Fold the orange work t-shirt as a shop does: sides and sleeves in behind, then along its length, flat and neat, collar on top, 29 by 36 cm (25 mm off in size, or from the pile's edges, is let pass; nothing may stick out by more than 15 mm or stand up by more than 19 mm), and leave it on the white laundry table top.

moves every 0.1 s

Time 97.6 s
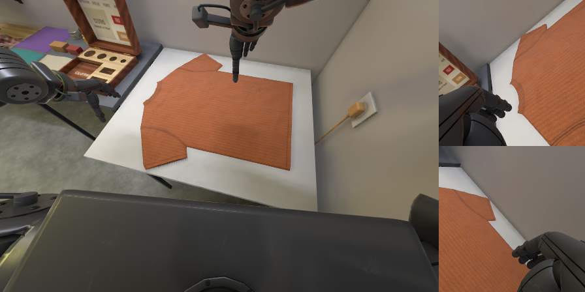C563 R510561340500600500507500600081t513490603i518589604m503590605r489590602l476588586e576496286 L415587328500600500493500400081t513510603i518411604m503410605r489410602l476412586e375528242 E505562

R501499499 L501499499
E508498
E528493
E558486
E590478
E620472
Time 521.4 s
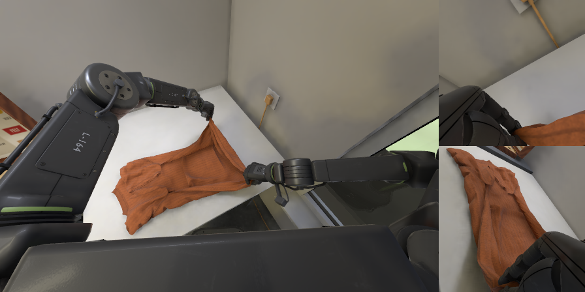C557 R528635299500600500411500546000t511530605i518543606m503543606r489539602l476539592e618564279 L485636382500600500438500421000t513467606i520456606m502461606r489462602l477460592e442549311 E497556

hold
hold
R503500502500501500500 L502499501
R506500505500502500500 L505500503
R509501508500503500500 L509500505500501500500
R510501510500503500500 L511501506
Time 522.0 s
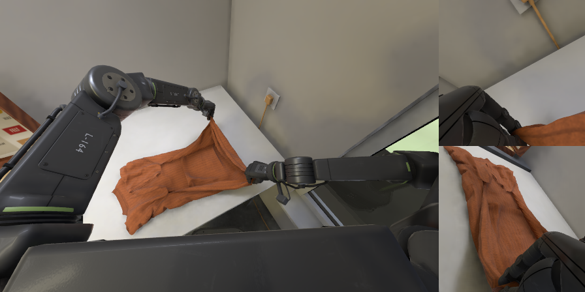C557 R530635301500600500412500548000t511530605i518543606m503543606r489539602l476539592e619563278 L487635384500600500438500421000t513467606i520456606m502461606r489462602l477460592e444550311 E497556

R510502512500504500500 L513501507500502500500
R510502514500504500500 L513501506500502500500
R510503515501505500500 L513502505500502500500
R509503516501505500500 L513502504500502500500
R508504517501504500500 L512503502501503500500e511521499
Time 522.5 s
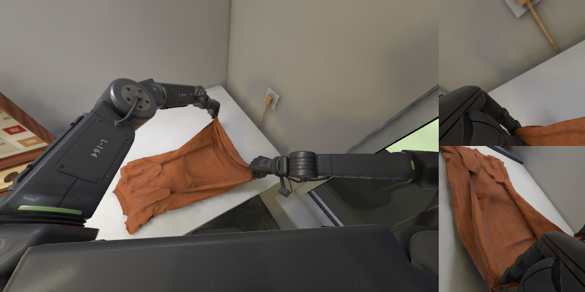C557 R535637307500600500415500553000t511530605i518543606m503543606r489539602l476539592e620562276 L493636387500600499436499423000t513467606i520456606m502461606r489462602l477460592e450557311 E497556

R507504517500503500500 L512504500501504500500e508522497
R505506518500503499500 L512506497501504499500
R503508518 L513507494500504499500
R501509518501502500500 L515509491
R500509517501502500500 L516510488500504500500e507513497
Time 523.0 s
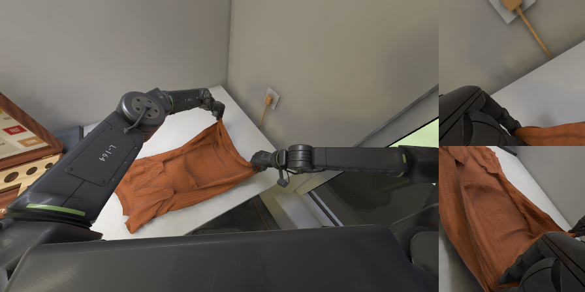C557 R537640315500600500418500557000t511530605i518543606m503543606r489539602l476539592e619562278 L499640386500600500432500427000t513467606i520456606m502461606r489462602l477460592e453564310 E497556

R499509516500502500500 L515510487e502512497
R498509516500502500500 L513509487500503500500e502511498
R497509514 L511508487500503500500e501509498
R497507511501502500500 L509506488
R498504506 L505504491
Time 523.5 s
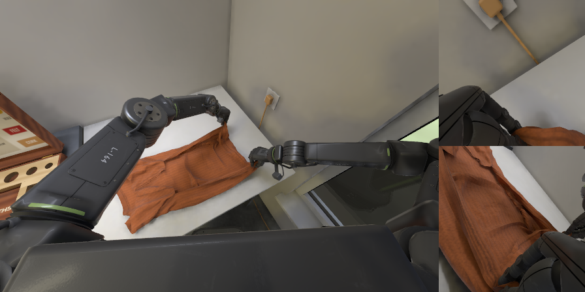C557 R536644322500600500419500559000t511530605i518543606m503543606r489539602l476539592e616564283 L505644382500600500428499430000t513467606i520456606m502461606r489462602l477460592e453567309 E497556

R499502502 L502502494500501499500
hold
hold
L499499498500500500500
hold
R499499499
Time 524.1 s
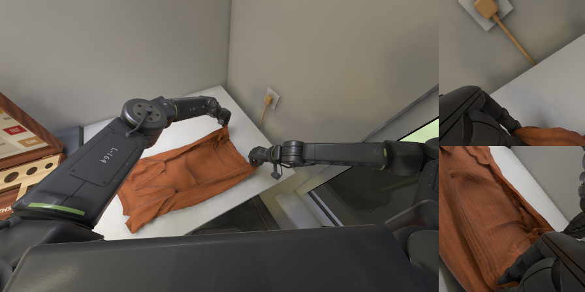C557 R536645323500600501420499559000t511530605i518543606m503543606r489539602l476539592e615565283 L506645381500600500428500431000t513467606i520456606m502461606r489462602l477460592e453568309 E497556

R499500501 L500499497
R498501504 L502500495
R497502508 L505502492
R496503511 L508503490e501501499
R496504513499499499500 L509504488e500502500
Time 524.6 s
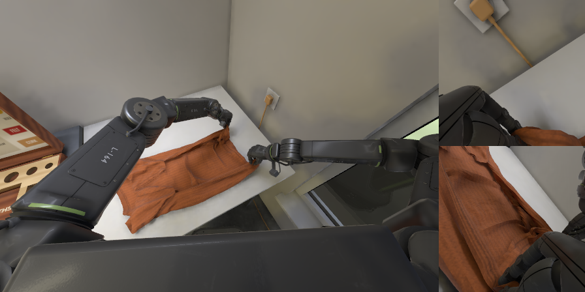C557 R535646326500600500420500559000t511530605i518543606m503543606r489539602l476539592e614565285 L508646379500600500428500431000t513467606i520456606m502461606r489462602l477460592e453567309 E497556

R496506514 L509505486e499503500
R495507515 L510506485e501502500
R494508516 L511507485e506498499
R494509516 L511508484500501500500e512494500
R494509515 L510508485e514491499
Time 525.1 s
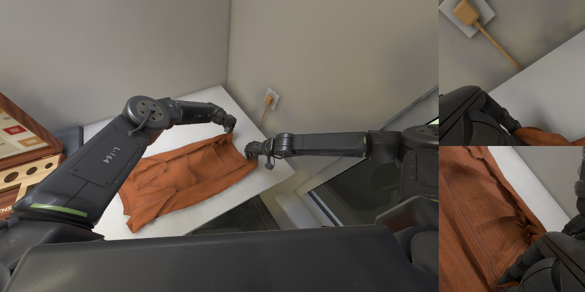C557 R533649333500600499419501559000t511530605i518543606m503543606r489539602l476539592e609565291 L513649373500600500427500431000t513467606i520456606m502461606r489462602l477460592e454566309 E497556

R495510514 L509509485e516492499
R494511514 L507509486e515495499
R494511513 L507509486e513497498
R494510512 L506509488e512501498
R495509510 L506508489e508504498
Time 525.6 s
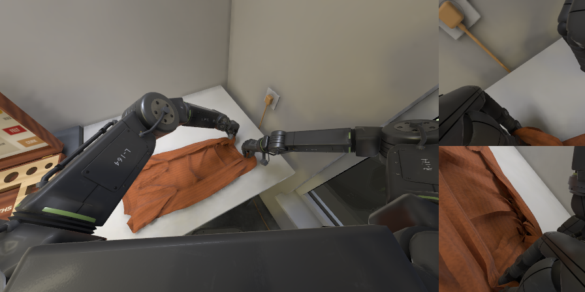C557 R531654339500600499419501559000t511530605i518543606m503543606r489539602l476539592e604567296 L516653368500600500427500431000t513467606i520456606m502461606r489462602l477460592e460562309 E497556

R496508508 L505508491
R497507505 L503506493
hold
hold
hold
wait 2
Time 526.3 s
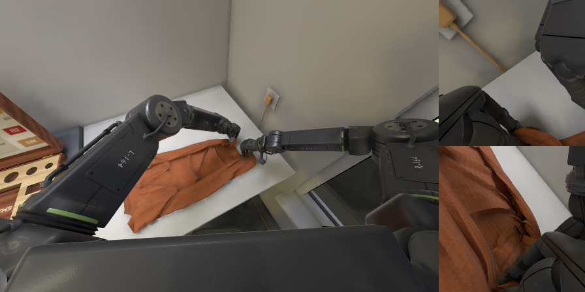C557 R530657341500600499419501559000t511530605i518543606m503543606r489539602l476539592e601569298 L517656366500600500427500431000t513467606i520456606m502461606r489462602l477460592e462564308 E497556

L499492500501500499500
L499486502
L498479505502500498500
L497476506502499498500
L495474508503499497500
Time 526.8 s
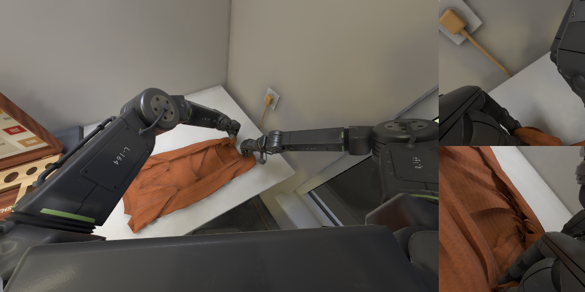C557 R530657341500600499419501559000t511530605i518543606m503543606r489539602l476539592e601569298 L517651367501600501427502431000t513467606i520456606m502461606r489462602l477460592e461559309 E497556

L494474508503499497500
L493476510504498497500
L491480511504498497500
L488487513504498496500
L485492516505497495500
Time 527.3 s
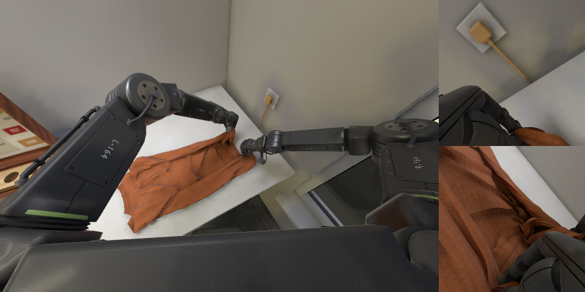C557 R530657341500600499419501559000t511530605i518543606m503543606r489539602l476539592e601569298 L514641373506600507429509430000t513467606i520455606m502461606r489462602l477460592e457553310 E497556

L482496519506496494500
L479498521507495494500
L477499523507495493500
L476499523507494493500
L476501521506495494500
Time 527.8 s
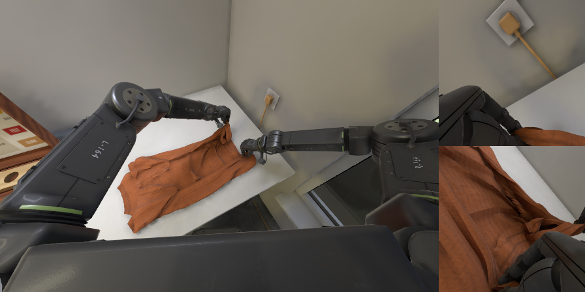C557 R530657341500600500419501559000t511530605i518543606m503543606r489539602l476539592e601569298 L506640383514598517436522427000t513467606i520455606m502461606r489462602l477460592e448559310 E497556

L478502519506495495500
L480506517505495496500
L482511514504496497500
L483515512504496498500
L484518510504497498500e503539489
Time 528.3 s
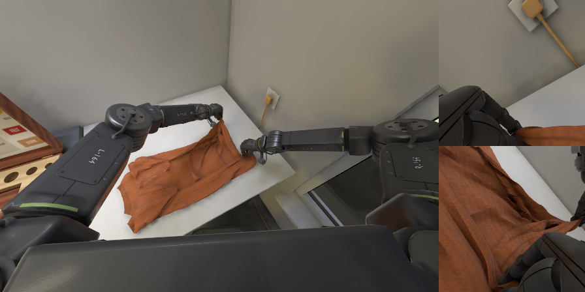C557 R530657341500600499419501559000t511530605i518543606m503543606r489539602l476539592e601569298 L498644391518595524442530425000t513467606i520455606m502461606r489462602l477460592e443572308 E497556

L485519509503497498500
L487520507503497498500
L489518505503497498500
L491517502
L493511500501498499500
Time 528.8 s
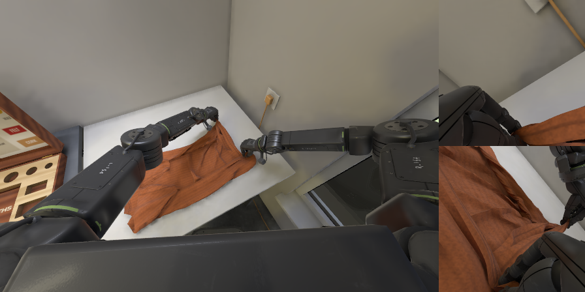C557 R530656341500600500419501559000t511530605i518543606m503543606r489539602l476539592e602569297 L493652395520594529446535424000t513467606i520455606m502461606r489462602l477460592e449586302 E497556

L496506497
hold
L499498497501500500500
hold
hold
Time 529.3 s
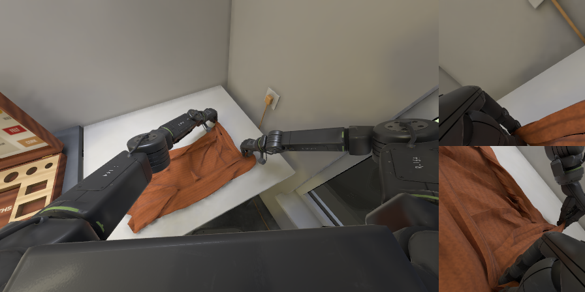C557 R530656341500600499419501559000t511530605i518543606m503543606r489539602l476539592e601569298 L492654395520594529446535423000t513467606i520455606m502461606r489462602l477460592e452588302 E497556

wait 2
Rt503521492i499490496l500501500 Lr500499500
Rt502509497i500501500m500504500r499509502l498508502 Lt500490497i498502499m501496500r499491502l496491502
Rt502487500i501522502m500519501r498523503l497524502 Lt499514500i499482501m500477502r497472503l496475503
Rt502471500i500533500m500533499r500533501l500536499 Lt499531499i499470500m499465501r500462500l500464499
Rt501468500r501527499l502530496 Lt500535498i499471498m501469499r500473499l503471496
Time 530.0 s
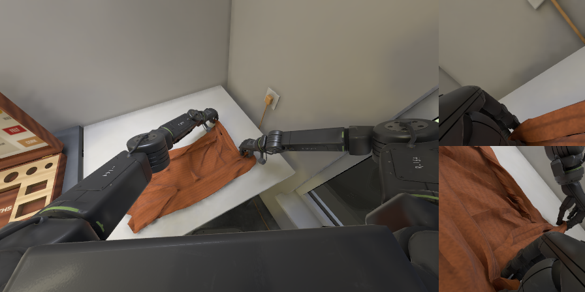C557 R530656341500600499419501559027t513521605i518560608m503561607r488559605l473561594e601569298 L492654395520594530446535423023t512477606i519442608m502441608r487438606l472438595e452588302 E497556

Rt500479499i499519498l504515497 Lt500523498i499479497m502483498r502488498
Rm500507499r501510498l502507497 Li499491498m502491498r501493498l502493497
Ri500503499
hold
hold
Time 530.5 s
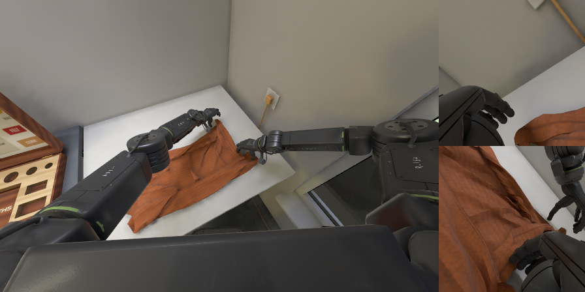C557 R530656341500600499419501559066t513500604i518578605m503579605r489579602l477577591e601569298 L492654395520593530446535423066t512500604i518421605m503421605r489421602l477423591e452588302 E497556

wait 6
R499498499 L499497498
R499495499500501500500 L499491499
R499490498500502500500 L500486498499499501500
R499486498500503500500 L499482497
R499483498501503500500 L499480495498498501500
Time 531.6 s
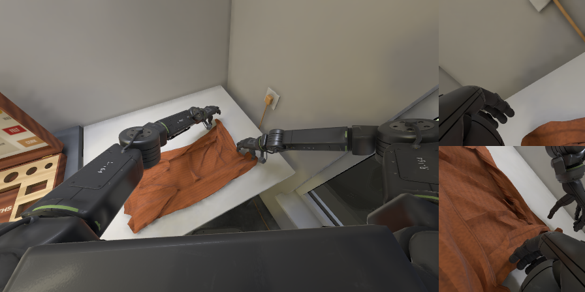C557 R530653341500600499421501561066t513500604i518578605m503579605r489579602l477577591e603568297 L492650396518594529447534423066t512500604i517421605m503421605r489421602l477423591e447584303 E497556

R500481499501503500500 L498477494
R501479499500504500500 L497475494497498501500
R500477500500504500500 L496474493497498501500
R500476500500505500500 L495473493496497501500
R500476499500506500500 L491473490495496502500
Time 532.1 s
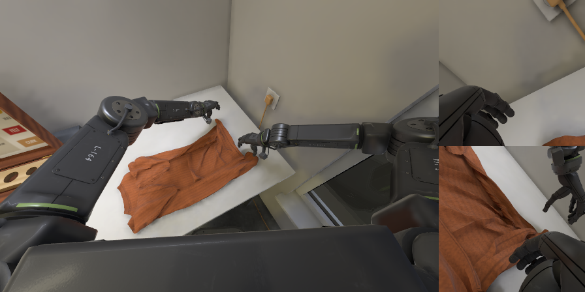C557 R531645341500600500424500565066t513500604i518578605m503579605r489579602l477577591e606565295 L491640394517595526449531420066t512500604i517421605m503421605r489421602l477423591e441566309 E497556

R501476500500507500500 L486473487494494503500
R501477500500508500500 L480475483494493504500
R501479500501509500500 L475477479494493504500
R501480501501511500500 L472479476493493504500
R502480502500512500500e503494498 L467479472493493504500
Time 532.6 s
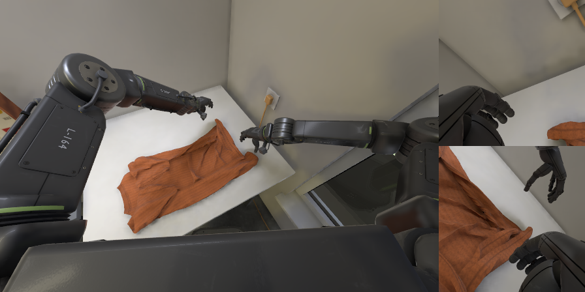C557 R532635342500600500434500575066t513500604i518578605m503579605r489579602l477577591e608562292 L482629386510598519457521412066t512500604i517421605m503421605r489421602l477423591e437544310 E497556

R503477503500514500500e502492499 L461478466492493504500
R504475504500516500500 L456480460491492504500e456469484
R505476504500517500500 L456483459491491503500e453476481
R505479505500517500500 L459488459492490503500e453486479
R505484505500516500500 L463492462494490502500e456494479
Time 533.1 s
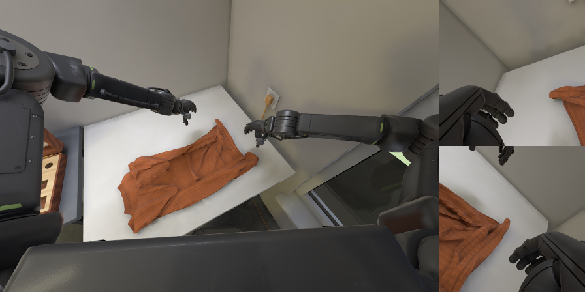C557 R534625344500600500454500589066t513500604i518578605m503579605r489579602l477577591e610559292 L464622370503600509469509405067t512500604i517421605m503421605r489421602l477423591e418532302 E497556

R505487505500515500500 L466494464495490502500e457500478
R506489505500515500500 L469495466495490501500e457507477
R506490504500514500500 L471496468495491501500e459511476
R505492504500513500500 L473497470496492501500e463513476
R505494503500511499500 L476498473497492501500e469513478
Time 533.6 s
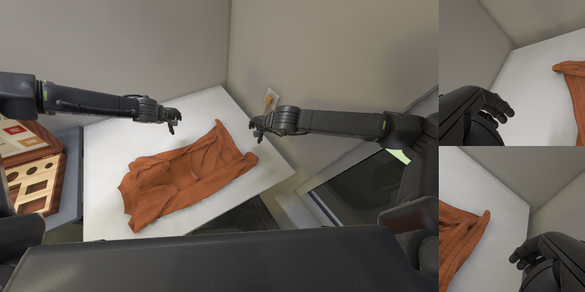C557 R536621347499600500473500596066t513500604i518578605m503579605r489579602l477577591e610559292 L451621355501600503483503401067t512500604i517421605m503421605r489421602l477423591e400535292 E497556

R505496503500510499500 L479498477497493501500e474513480
R504497503501507500500 L484499482498495500500e482511485
R502498501501504500500 L491499489498497500500e488507490
R501499500 Le496504497
hold
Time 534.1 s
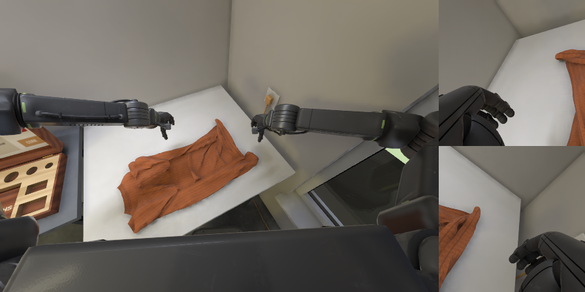C557 R538621348500600500481499598066t513500604i518578605m503579605r489579602l477577591e609559293 L446620350500600500489500401067t512500604i517421605m503421605r489421602l477423591e392539285 E497556

hold
hold
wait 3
R501499499 L500500500
hold
hold
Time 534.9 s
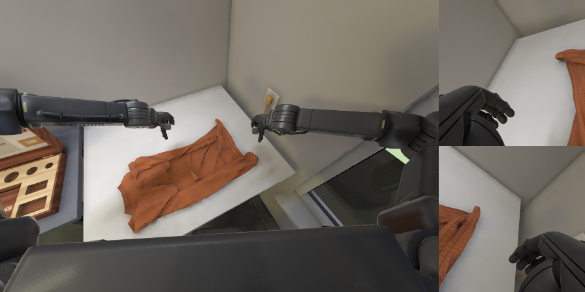C557 R538621348500600500481500598066t513500604i518578605m503579605r489579602l477577591e609559292 L446621350500600500489500401067t512500604i517421605m503421605r489421602l477423591e392539285 E497556

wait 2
B500499508
B500498522
B500496538
B500495552
B499494562
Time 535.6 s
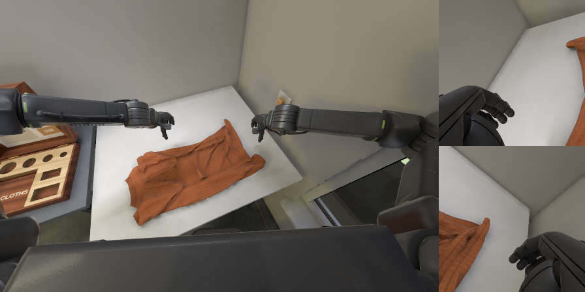C557 R538621348500600500481500598066t513500604i518578605m503579605r489579602l477577591e609559292 L446621350500600500489500401067t512500604i517421605m503421605r489421602l477423591e392539285 E497556

B499494569
B500494571
B500494568
R500500499 B500494561
B500495551
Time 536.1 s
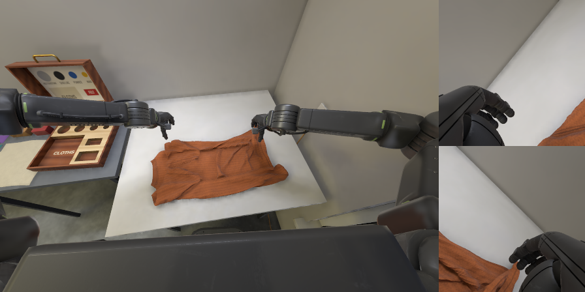C557 R538621348500600500481500598066t513500604i518578605m503579605r489579602l477577591e610559292 L446621350500600500489500401067t512500604i517421605m503421605r489421602l477423591e392539285 E497556

B500496537
B500498520
hold
L501499499
hold
